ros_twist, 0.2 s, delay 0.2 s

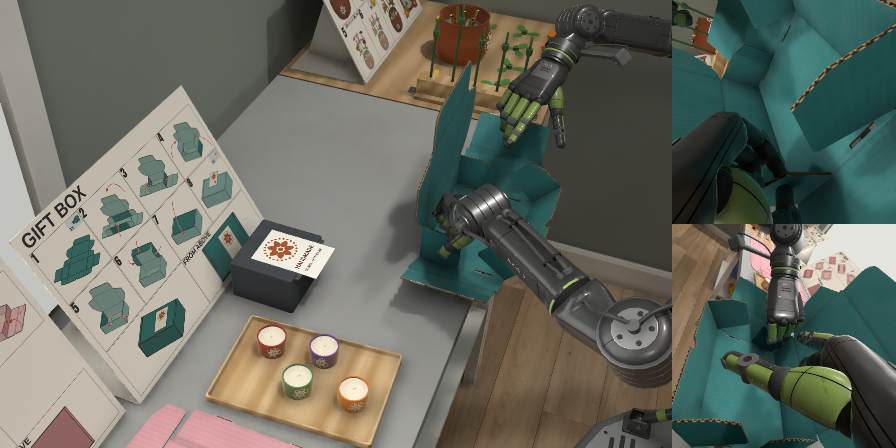R 496 -137 138, 8 27 -96, 30 91 28, 46, tips 79 53 104, 23 133 108, 4 97 127, -14 69 117, -25 49 92. L 572 96 38, 44 0 -90, -2 100 -1, 0, tips 17 -36 105, 20 -50 106, 7 -45 62, -10 -43 56, -22 -42 51. Base. Camera 364 1099 948, 29 -70 -65, -92 -39 1

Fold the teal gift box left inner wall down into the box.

right_twist: {linear: {x: 0.000, y: 0.000, z: 0.000}, angular: {x: 0.00, y: 0.00, z: 0.00}}
right_gripper: {position: 0.028}
right_thumb: {thumb_x: -0.001, thumb_y: 0.006, thumb_z: -0.001}
right_index: {index_x: 0.000, index_y: 0.000, index_z: 0.000}
right_middle: {middle_x: -0.002, middle_y: 0.006, middle_z: -0.005}
right_ring: {ring_x: -0.001, ring_y: 0.007, ring_z: -0.006}
right_little: {little_x: 0.000, little_y: 0.014, little_z: -0.016}
left_twist: {linear: {x: 0.000, y: 0.000, z: 0.000}, angular: {x: 0.00, y: 0.00, z: 0.00}}
left_gripper: {position: 0.000}
left_thumb: {thumb_x: 0.000, thumb_y: 0.000, thumb_z: 0.000}
left_index: {index_x: 0.000, index_y: 0.000, index_z: 0.000}
left_middle: {middle_x: 0.000, middle_y: 0.000, middle_z: 0.000}
left_ring: {ring_x: 0.000, ring_y: 0.000, ring_z: 0.000}
left_little: {little_x: 0.000, little_y: 0.000, little_z: 0.000}
cmd_vel: {linear: {x: 0.000, y: 0.000}, angular: {z: 0.00}}
